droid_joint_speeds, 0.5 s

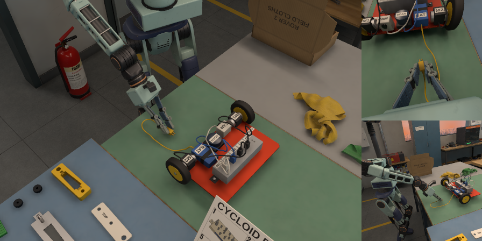R joints 88 76 64 114 97 -23 -12, 525 -198 46, 56 25 -79, 49 -87 7, 17. Torso joints 408. Base. Camera 1275 -473 1029, -59 26 -77, 43 90 -2

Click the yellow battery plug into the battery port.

[-0.37, -0.41, 0.20, -0.06, 0.15, -0.51, -0.12, 1.00, 0.001, 0.000, 0.000, 0.000]
